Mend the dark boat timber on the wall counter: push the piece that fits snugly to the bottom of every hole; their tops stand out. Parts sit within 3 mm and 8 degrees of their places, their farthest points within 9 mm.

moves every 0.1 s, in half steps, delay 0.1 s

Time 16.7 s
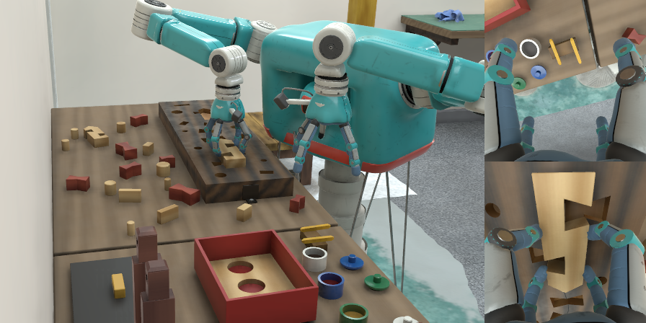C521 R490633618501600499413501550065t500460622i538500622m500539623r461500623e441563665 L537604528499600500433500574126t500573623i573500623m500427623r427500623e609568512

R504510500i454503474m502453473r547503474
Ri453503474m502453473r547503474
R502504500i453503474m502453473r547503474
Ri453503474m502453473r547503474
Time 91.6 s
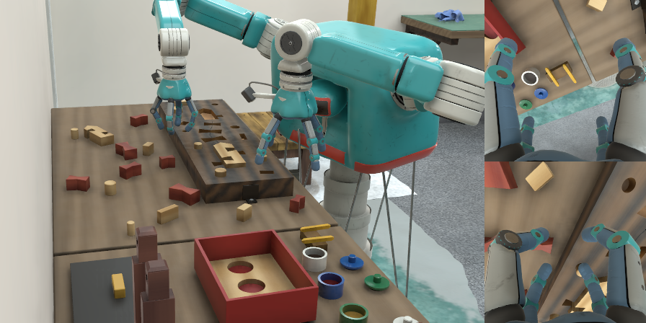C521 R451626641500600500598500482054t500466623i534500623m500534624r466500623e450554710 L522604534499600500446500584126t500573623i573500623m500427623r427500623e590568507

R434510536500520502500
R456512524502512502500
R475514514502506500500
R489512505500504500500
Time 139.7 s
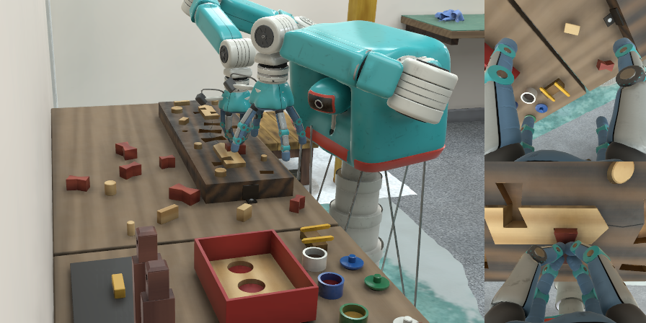C521 R495629623500600500548500588003t500493625i507500625m500510624r490500624e472553684 L512604547499600500461500592126t500573623i573500623m500427623r427500623e574568508

R502524498t500504498m500494499r507500499
R502526500t500509495i488500493m500490495r510500495
R502530500t500518488i475500483m500478485r522500485
R502530500t500530476i461500462m500464466r536500466
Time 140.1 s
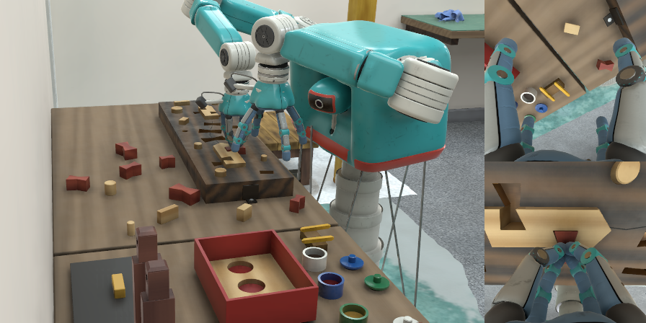C521 R495631623500600500548500588000t500495624i505500624m500507623r493500624e471554684 L512604547499600500461500592126t500573623i573500623m500427623r427500623e574568508

R500526498t500534468i457500450m500460454r540500453
R502526500502500500500m500461456r539500455
Rt500533469i458500451
R502524500m500462457r539500456
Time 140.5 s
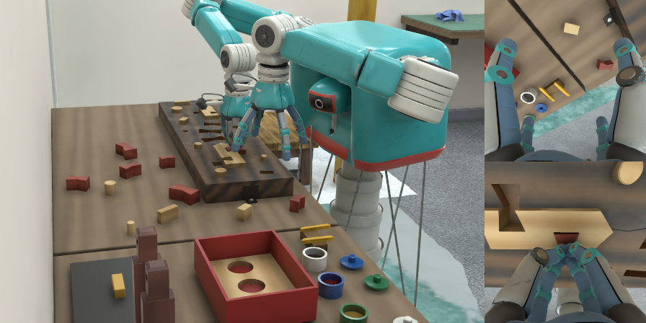C521 R495631623499600499548501588000t500496624i505500624m500505622r495500622e471554684 L512604547499600500461500592126t500573623i573500623m500427623r427500623e574568508

hold
R498510500t500528475i462500460m500466465r535500464
R488486497502502498500t500508490i483500483m500487487r514500486e495486528
R467470493502506500500t500481500i513500498m500519501r482500500
R439470486500508500500t500466500i536500500m500535501r465500501
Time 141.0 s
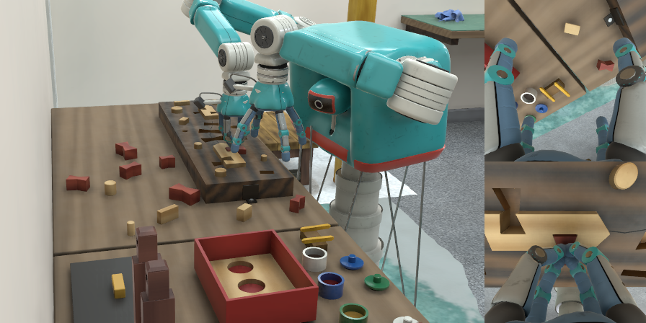C521 R491628622500600500550500587003t500492622i507500621m500508620r492500620e472552685 L512604546500600500461500592126t500573623i573500623m500427623r427500623e574568508

R419484480500508500500m500533503
R404496477500510500500t500480500r477500501
R400500477500512500500
R400500477500512500500
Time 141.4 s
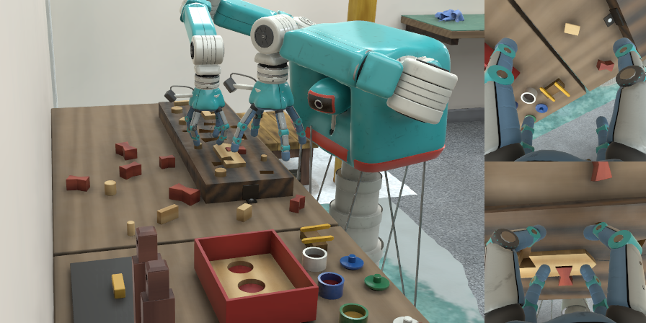C521 R472626618500600500556500583066t500460623i539500623m500539623r461500623e470556686 L512604546499600500461500592126t500573623i573500623m500427623r427500623e574568508

R400500477500510502500
R400500477500510502500
R400500477500512502500
R398500476500512502500
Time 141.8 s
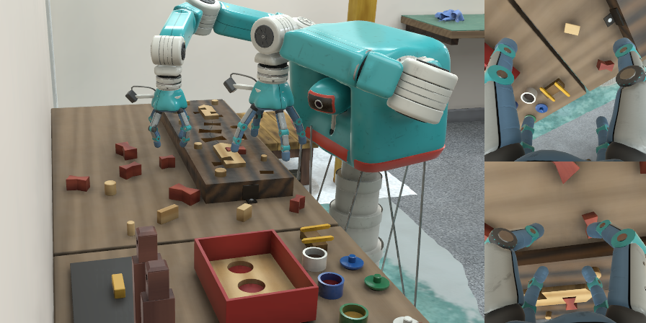C521 R450626613500600500562500578068t500459623i541500623m500540623r459500623e470563680 L512604546499600500461500592126t500573623i573500623m500427623r427500623e574568508

R408504477500510502500
R425508481500508502500
R447512485500506502500
R469514489
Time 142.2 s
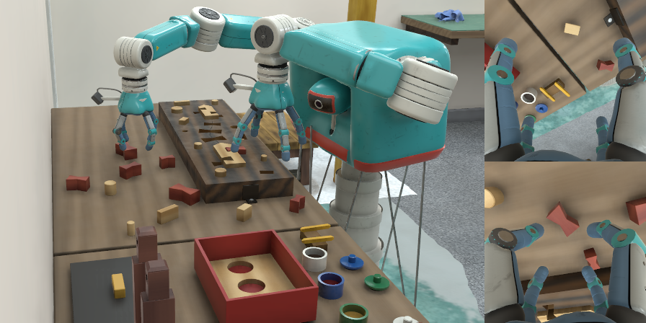C521 R434628610500600500567500575068t500459623i541500623m500540623r459500623e475571667 L512604546499600500461500592126t500573623i573500623m500427623r427500623e574568508

R484512495
hold
hold
R498498496500502500500
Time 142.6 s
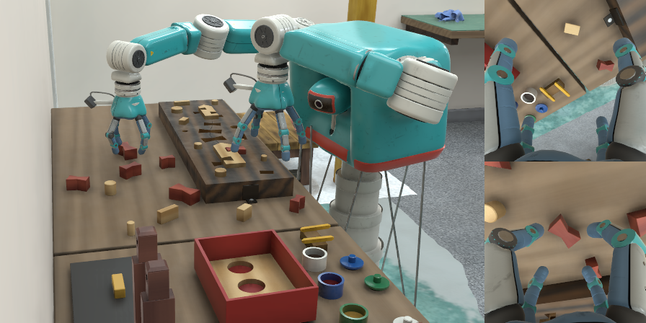C521 R432630610500600500567500574068t500459623i541500623m500540623r459500623e477574665 L512604546499600500461500592126t500573623i573500623m500427623r427500623e574568508

hold
hold
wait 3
R497500494
hold
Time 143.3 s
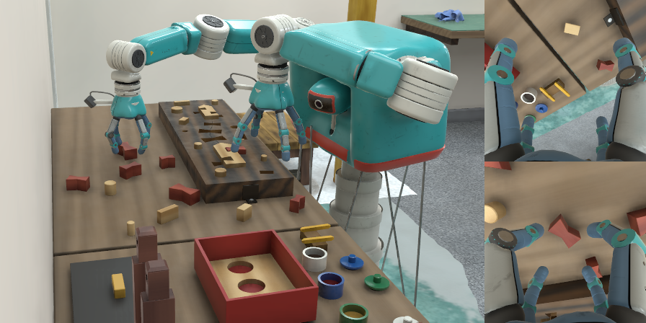C521 R432629610500600500568500574068t500459623i541500623m500540623r459500623e477574664 L512604546499600500461500592126t500573623i573500623m500427623r427500623e574568508

hold
hold
R500522496t500504500i496500500m500496500r504500500
R500544496t500505500i495500500m500495500r505500500
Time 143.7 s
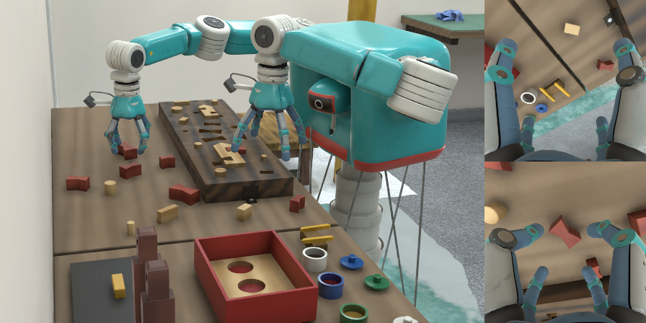C521 R431630609500600500568500574068t500459623i541500623m500540623r459500623e477575664 L512604546499600500461500592126t500573623i573500623m500427623r427500623e574568508

R500554498t500505500i495500500m500495500
R500550496t500505500i495500500m500495500r505500500
R500536496t500505500i495500500m500495500r505500500
R498522496t500505500i495500500m500495500r505500500
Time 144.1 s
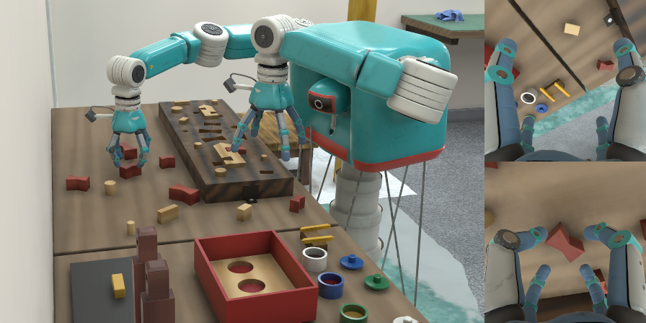C521 R432641610500600500568500574056t500466623i535500623m500535623r465500623e477580664 L512604546499600500461500592126t500573623i573500623m500427623r427500623e574568508

R498510496t500505500i494500500m500495500r505500500
Rt500505500i494500500m500495500r505500500
Rt500505500i494500500m500495500r505500500
Rt500501500i494500500m500499500r505500500
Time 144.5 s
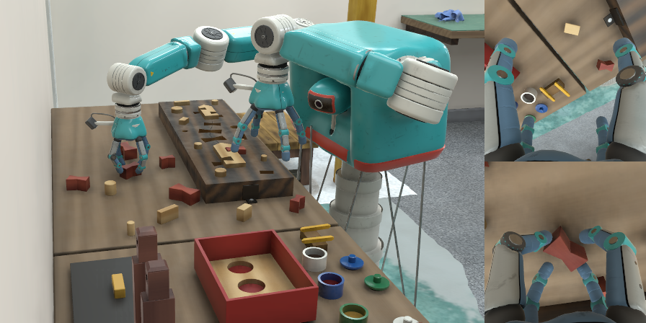C521 R432643609500600500568500574045t500472623i529500623m500530623r470500623e477581664 L512604546499600500461500592126t500573623i573500623m500427623r427500623e574568508

Ri494500500r505500501
Ri494500499r505500500
Ri494500500r505500500
Ri495500500r506500500
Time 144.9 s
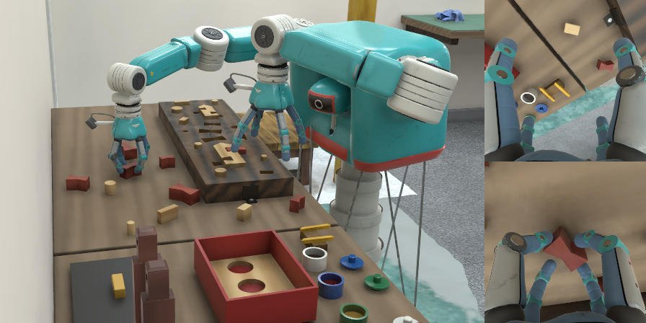C521 R432643609500600500568500574045t500471624i522500623m500530624r476500623e477581664 L512604546499600500461500592126t500573623i573500623m500427623r427500623e574568508

Ri495500500r505500500
Ri494500500r506500500
Ri495500500r506500500
Ri495500500r506500500
